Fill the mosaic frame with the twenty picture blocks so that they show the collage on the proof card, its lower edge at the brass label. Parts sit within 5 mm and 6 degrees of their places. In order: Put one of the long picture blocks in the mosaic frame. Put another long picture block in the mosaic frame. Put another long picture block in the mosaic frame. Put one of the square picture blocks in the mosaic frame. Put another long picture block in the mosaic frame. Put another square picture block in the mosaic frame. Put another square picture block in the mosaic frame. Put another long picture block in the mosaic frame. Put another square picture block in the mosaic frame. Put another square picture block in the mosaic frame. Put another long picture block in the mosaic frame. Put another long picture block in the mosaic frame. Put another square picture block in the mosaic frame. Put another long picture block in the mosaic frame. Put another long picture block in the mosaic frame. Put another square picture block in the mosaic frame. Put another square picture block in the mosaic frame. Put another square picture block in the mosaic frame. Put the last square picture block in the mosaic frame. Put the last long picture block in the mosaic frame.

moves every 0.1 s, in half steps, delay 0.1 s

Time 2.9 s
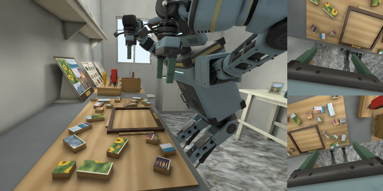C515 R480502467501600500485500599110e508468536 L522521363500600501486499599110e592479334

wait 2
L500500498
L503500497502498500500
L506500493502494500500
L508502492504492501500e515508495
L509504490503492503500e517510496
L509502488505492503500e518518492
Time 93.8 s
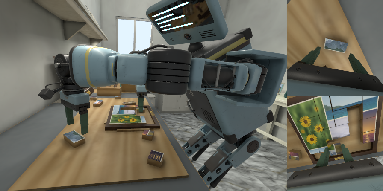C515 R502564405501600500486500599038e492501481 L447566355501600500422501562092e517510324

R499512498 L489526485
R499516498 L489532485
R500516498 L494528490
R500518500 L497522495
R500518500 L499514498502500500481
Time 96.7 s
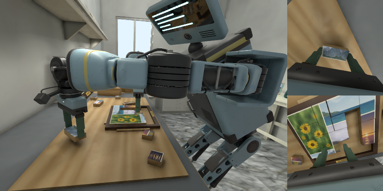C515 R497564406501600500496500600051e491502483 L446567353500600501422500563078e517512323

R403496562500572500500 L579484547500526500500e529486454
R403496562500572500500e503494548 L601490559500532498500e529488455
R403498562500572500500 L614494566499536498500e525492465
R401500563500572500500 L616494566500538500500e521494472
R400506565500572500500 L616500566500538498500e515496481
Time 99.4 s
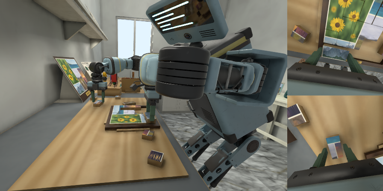C515 R433572451501600499600499498051e492509500 L514568392500600499487501599078e522510315

L498518500
L501518496
R500500500500500500492 L501514494
R500500500500500500492 L501508494
hold
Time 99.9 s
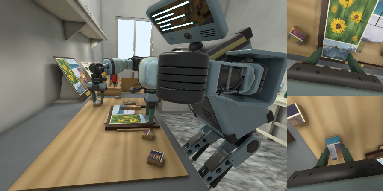C515 R433573451501600499600499498038e492509500 L513572391500600500487500599078e522512315

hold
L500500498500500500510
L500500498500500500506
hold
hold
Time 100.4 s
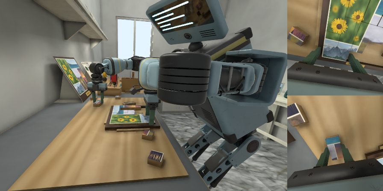C515 R433573451501600499600499498038e492509500 L513572391500600500487500599085e523513314

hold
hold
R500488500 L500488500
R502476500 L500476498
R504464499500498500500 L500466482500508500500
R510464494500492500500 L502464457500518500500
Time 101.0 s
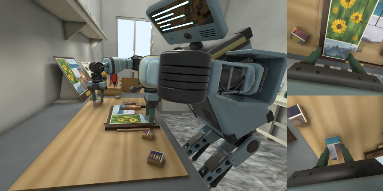C515 R433571451501600499600499498038e492508500 L513570391500600500487500599084e523511314

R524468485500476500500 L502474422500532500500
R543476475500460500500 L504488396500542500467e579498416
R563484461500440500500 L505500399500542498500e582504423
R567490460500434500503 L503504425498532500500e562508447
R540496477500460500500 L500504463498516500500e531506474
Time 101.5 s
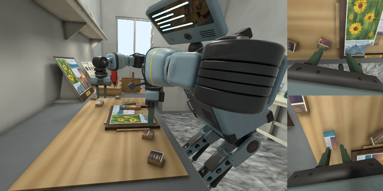C515 R442563446500600499596500527030e493504504 L514564370500600500516499599066e539510297

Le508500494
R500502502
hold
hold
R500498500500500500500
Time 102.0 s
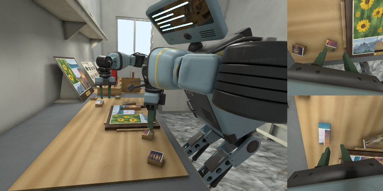C515 R447563443500600499590500543033e493503505 L514565366501600500523500597051e543510294

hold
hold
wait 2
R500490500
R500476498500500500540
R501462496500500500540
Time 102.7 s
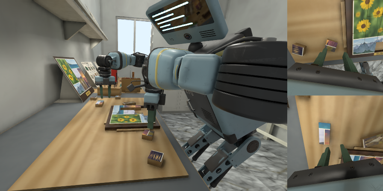C515 R447561443500600499590500543033e493502505 L514565366501600500523500597051e543510294

R504454491500500500540
R512446474500500500540
R518442457500500500540
R522452452500500500528
R518464459
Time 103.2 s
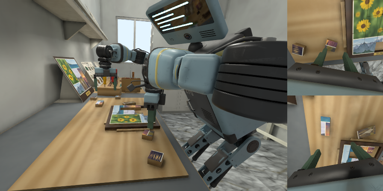C515 R450548436500600499590500543104e494497501 L514565366501600500523500597051e543510294

R512480474500500498500
R507492487
R501498494
hold
hold
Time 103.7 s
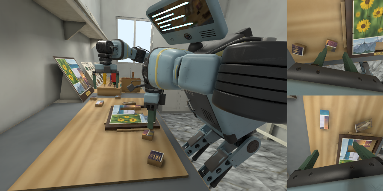C515 R452544431501600499590499544110e494494496 L514565366501600500523500597051e543510294

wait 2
R489512512500506500460
R476526523500514500460
R455552541500526500460
R443572552500534500462
R444574553500532500500
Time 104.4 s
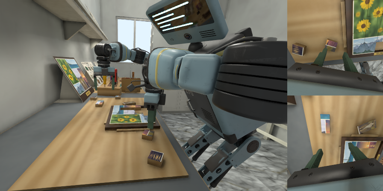C515 R447549436501600499594499534075e493497498 L514565366501600500523500597051e543510294

R457564543500524500500
R468548530500518502500
R479532518500512502500
R490516508500506500500
R497510505e500496498
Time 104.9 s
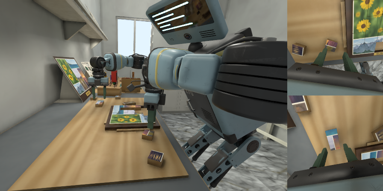C515 R437565446501600499599499513052e492506500 L514565366501600500523500597051e543510294

Re500492498
hold
hold
L500500500
hold
hold
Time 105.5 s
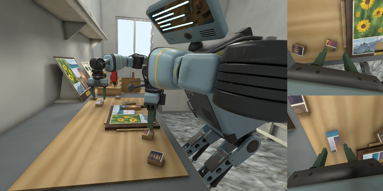C515 R436566446501600499599499512052e492505499 L514565366501600500523500597051e543510294

R498510508
R498522516
R498530518
R499528512
R499520506
R500514502
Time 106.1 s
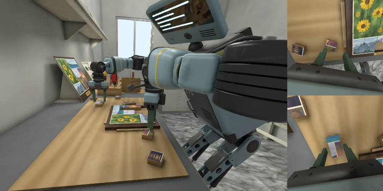C515 R436571449501600499599499512052e492508502 L514565366501600500523500597051e543510294

hold
hold
R500498500500500500481
hold
hold
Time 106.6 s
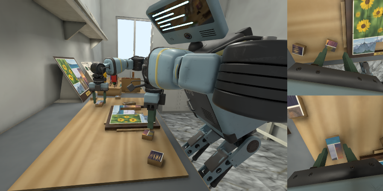C515 R436573450501600499599499512043e492509502 L514565366501600500523500597051e543510294

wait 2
R500500498500500500492
hold
R500500500
hold
R500498500 L500500498
R500488500 L500500492500504500500
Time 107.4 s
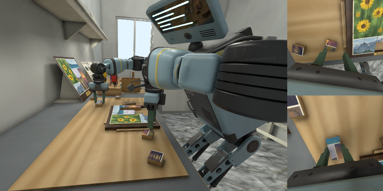C515 R436573450501600499599499512038e492509502 L514565366501600500523500597051e543510294

R500476500 L501502486500508500500
R505466497500498500500 L502504482500508500500
R512464493500490500500 L501504480500508500500
R528468484500474500500 L499504485500506500500
R548474472500456500500 L499504494
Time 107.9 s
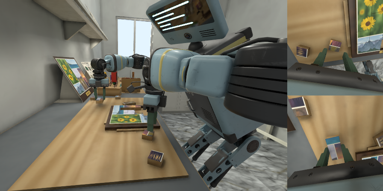C515 R437566448501600499598499518038e492506502 L514565362500600500529500596051e546511292

R572482457500432500500 L500502498
R590488447500414500500
R600496441500408500500
R600498441500408500500e500490492
R600504441500406498500
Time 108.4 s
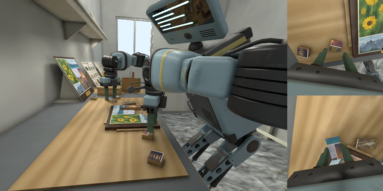C515 R459562436500600499563500577038e493503506 L514566361500600500530500595051e547511291

R598506443500408498500
R584506450500422498500
R567506460500438500500
R548508472500456500500
R531506483500472500500
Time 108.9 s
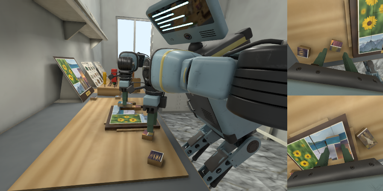C515 R482563423500600500497500600038e492502500 L514566361500600500530500595051e547511291

R515504489500486498500
R507502496500494498500
hold
R500500500
hold
hold
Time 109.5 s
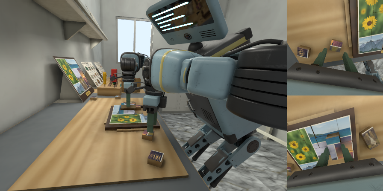C515 R485564421501600500487500599038e492503498 L514566361500600500530500595051e547511291

hold
R498504501488500499500 L491512502
R498506501478498499500 L483522504
R497510503478500497500e506516543 L484528507
R500512502482500498500 L489526504
R501508504488500499500 L494522501
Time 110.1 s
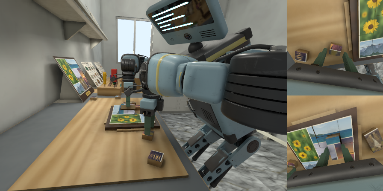C515 R484566422502599489487512598038e493506504 L512570362501600500530500595051e545513292

R501504506498500500500 L498514500502502500482
R499510504514500501500
R498520500526500502500
R495518497524500504500
R492510498514500503500 L500500500500500500492
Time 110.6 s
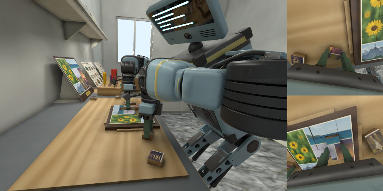C515 R484569422502600493486507599038e492507502 L511573362500600501531499595039e545515292

R496504499506500501500 L500500502500500500492
hold
hold
hold
R498500500500500500510
